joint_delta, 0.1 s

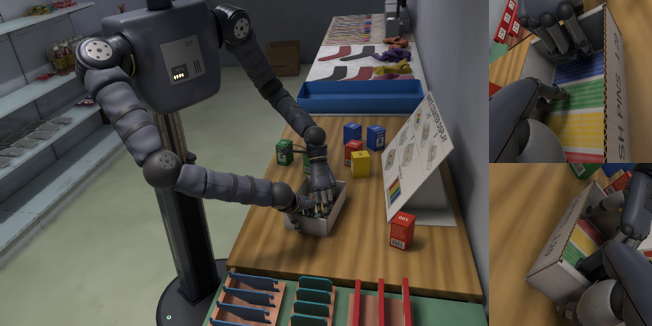R joints 48 6 -92 59 97 -40 -80, 422 104 20, 11 11 -99, -37 93 6, 6, tips 15 34 125, 21 56 125, 3 54 126, -11 53 121, -21 37 53. L joints -11 34 -18 98 -134 43 149, 386 232 14, 1 1 -100, -76 65 -1, 96, tips 15 10 123, 21 -105 124, 4 -118 124, -12 -107 122, -21 -38 55. Torso joints 870. Base. Camera 1106 -623 825, -68 54 -49, 67 74 -12

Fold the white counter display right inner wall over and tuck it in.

R485462515408535462454494t502514496i500504501m500505500r500502500l500501502 L506499493474520489482496t501502500i500499500m499508503r499500500l500500500 T498 B500500500
